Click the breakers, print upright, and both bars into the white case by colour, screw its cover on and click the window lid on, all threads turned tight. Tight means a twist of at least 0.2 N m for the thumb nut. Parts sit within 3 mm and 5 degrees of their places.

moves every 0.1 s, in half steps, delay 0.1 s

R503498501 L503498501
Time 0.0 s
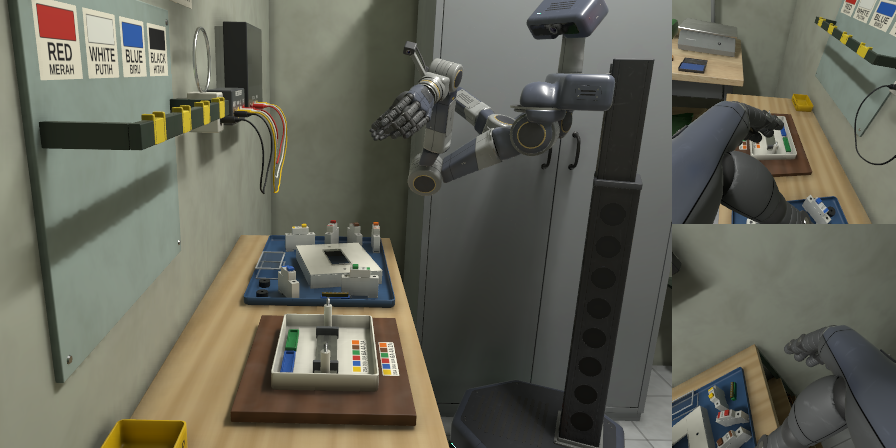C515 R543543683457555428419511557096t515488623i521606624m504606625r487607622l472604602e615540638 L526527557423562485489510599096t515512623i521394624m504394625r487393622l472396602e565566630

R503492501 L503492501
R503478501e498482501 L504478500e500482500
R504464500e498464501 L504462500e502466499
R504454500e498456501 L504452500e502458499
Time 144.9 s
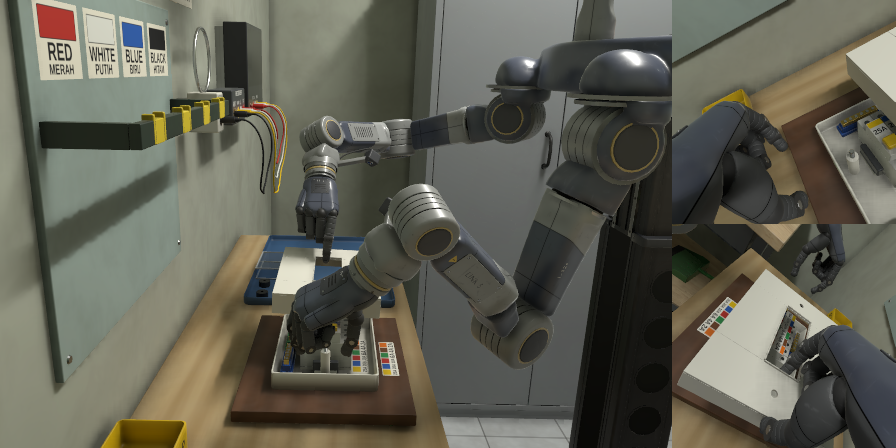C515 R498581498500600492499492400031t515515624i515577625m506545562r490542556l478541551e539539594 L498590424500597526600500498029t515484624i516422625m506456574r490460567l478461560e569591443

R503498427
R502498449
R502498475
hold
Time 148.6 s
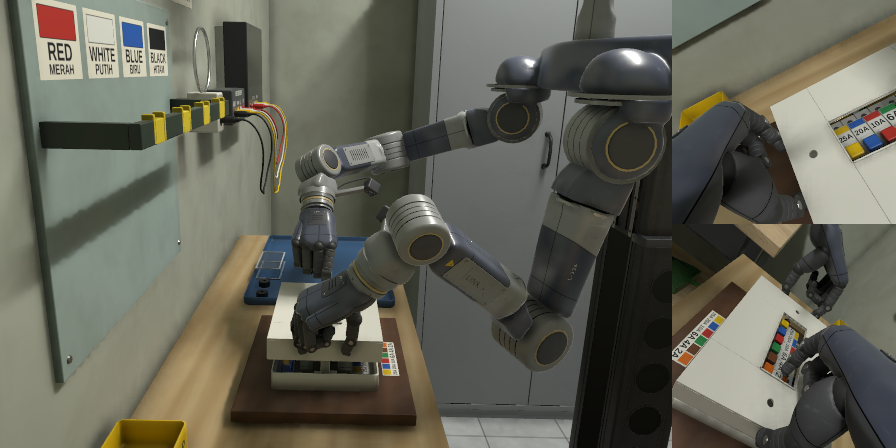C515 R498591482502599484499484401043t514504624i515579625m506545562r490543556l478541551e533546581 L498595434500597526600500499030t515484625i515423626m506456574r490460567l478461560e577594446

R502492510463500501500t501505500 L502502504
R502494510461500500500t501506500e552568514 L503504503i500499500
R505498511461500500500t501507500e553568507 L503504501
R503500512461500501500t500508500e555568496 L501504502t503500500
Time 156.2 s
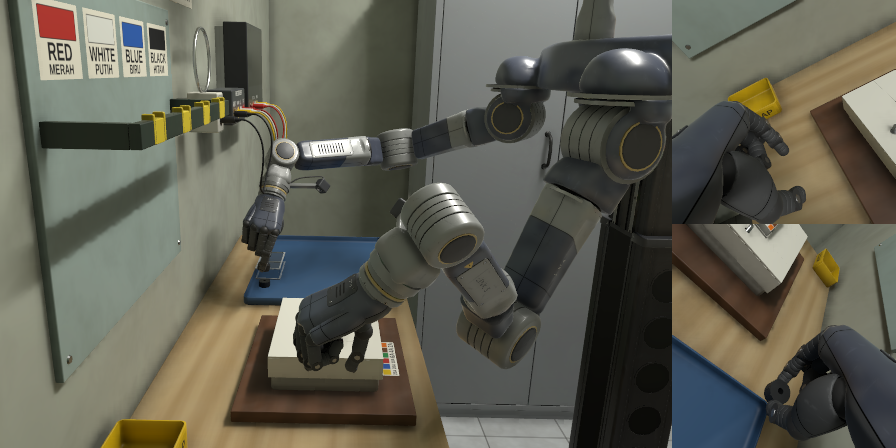C515 R466596528478597497498496400008t515532624i515566625m506544566r490541558l479540553e540545593 L501586408501597526600500498022t515479624i515428625m506456574r490460566l479461560e562587437

R532476434486498534500i503484495m500501498r500501498l500501498e533528521
R536482428482498534500e531536511
R538486422480498530500
R541486413480498520500
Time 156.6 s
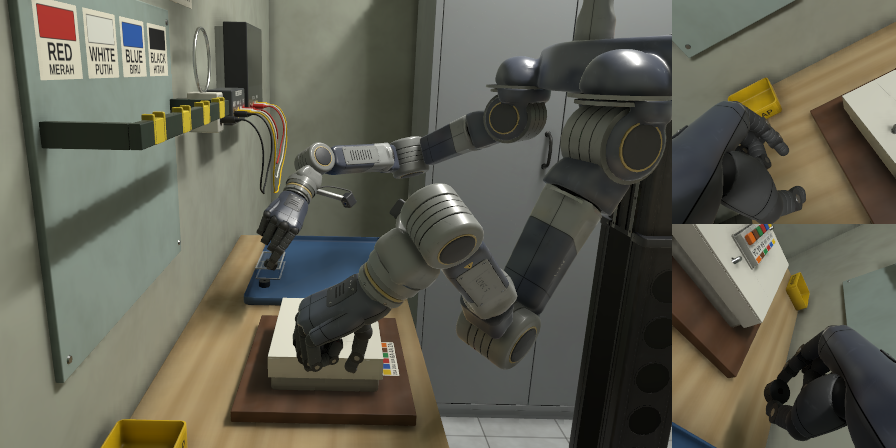C515 R473590512454587486501485401009t515532624i516565625m506545564r490542556l478541551e548551598 L501586408501597526600500498022t515479624i515428625m506456574r490460566l479461560e562587437

R540486406482498510500
R540486402486496502500e478512468
R540484402487496495500e468502462
R538484403489498490500e460498454
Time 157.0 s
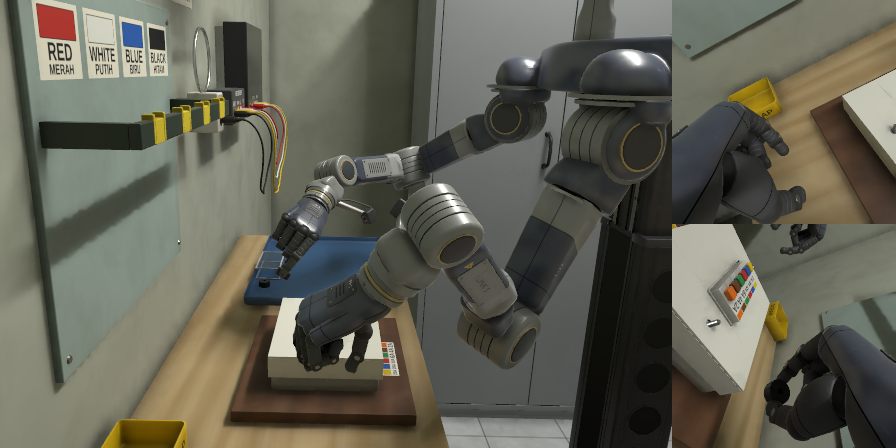C515 R481587490449582474504473404009t515532624i516565625m506545564r490542556l478541551e547557594 L501587408501597526600500498022t515479624i515428625m506456574r490460566l479461560e562587437

R537484403494498485500e454492444
R533482410503498477500e445476434
R531484415509498470500e439460424
R528486423514498468500
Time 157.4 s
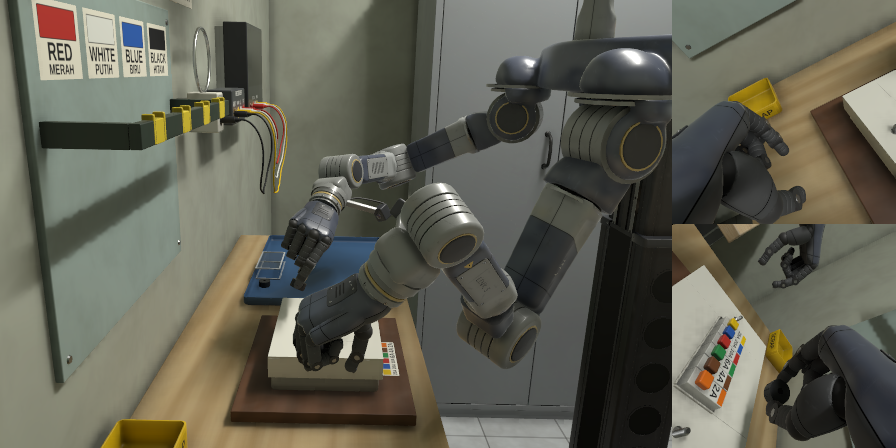C515 R488584469462589473502471404009t515532624i516565625m506545564r490542556l478541551e537554581 L501586408501597526600500498022t515479624i515428625m506456574r490460566l479461560e562587437

R525486426519500468500
R524486429520500470500
R525492428520500472500
R526508430524502474500
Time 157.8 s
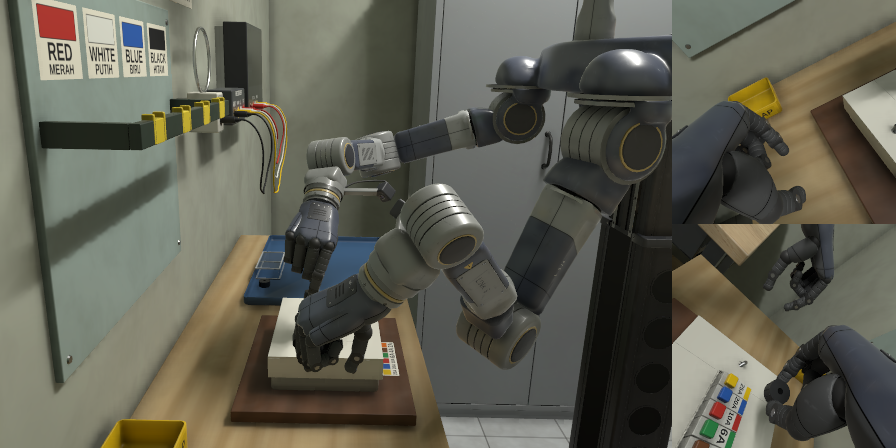C515 R494582453486598486497485401009t515532624i516565625m506545564r490542556l478541551e525544562 L501587408501597526600500498022t515479624i515428625m506456574r490460566l479461560e562587437

R524524435523502477500e492474397
R515532459513500486500e501492432
R506532484505500496500e504508470
R504522500502500499500
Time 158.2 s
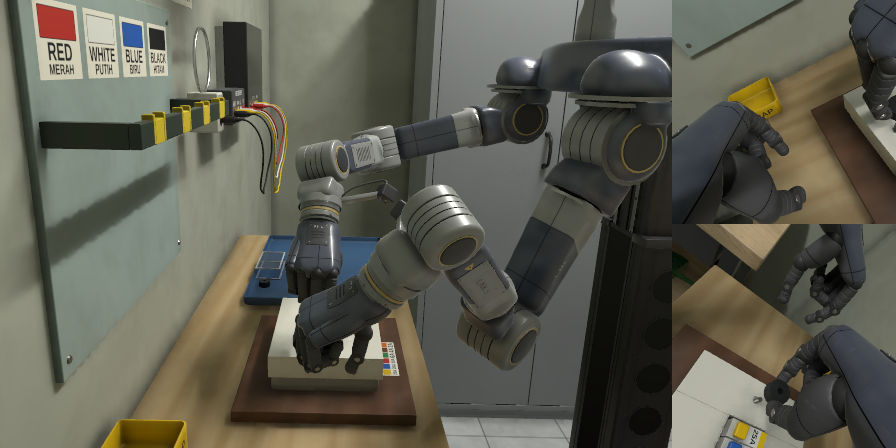C515 R499588441500600500495500400009t515532624i516565625m506545564r490542556l478541551e523539541 L501587408501597526600500498022t515479624i515428625m506456574r490460566l479461560e562587437

hold
hold
hold
R501506502
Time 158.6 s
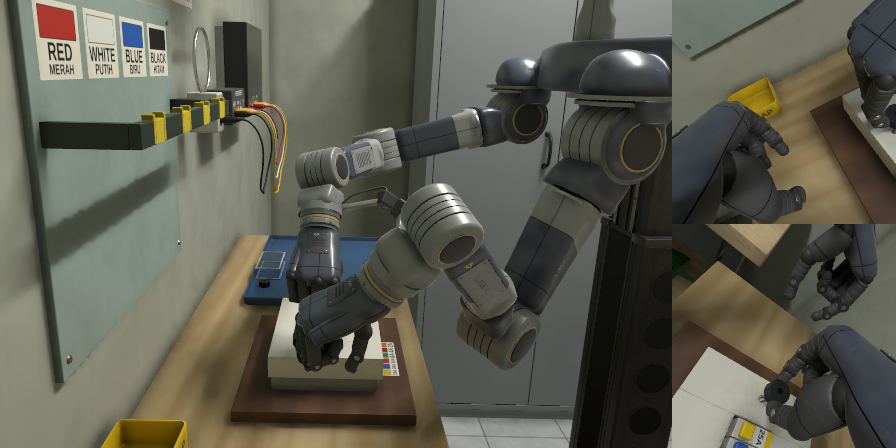C515 R499589441500600500495500400009t515532624i516565625m506545564r490542556l478541551e523540540 L501587408501597526600500498022t515479624i515428625m506456574r490460566l479461560e561587437

R500512504
R502512506
R502510504
R503506503
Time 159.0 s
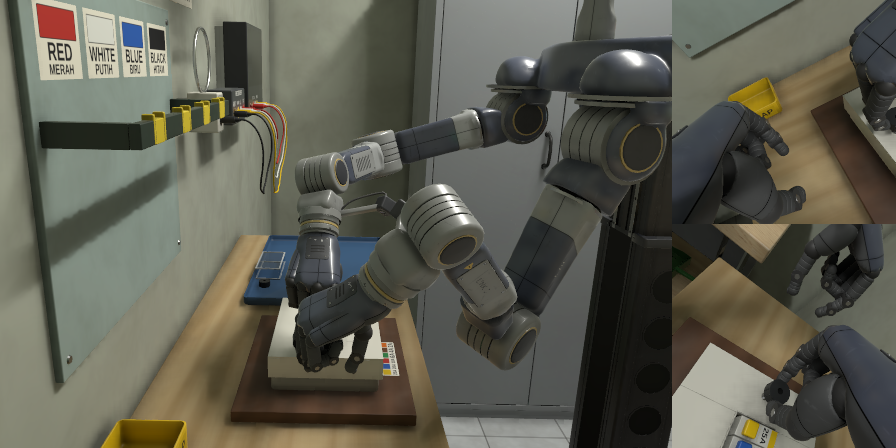C515 R499592442500600500495500400009t515532624i516565625m506545564r490542556l478541551e524541540 L501587408501597526600500498022t515479624i515428625m506456574r490460566l479461560e561587437

R503504501
R501504502
R501504502
R503502503
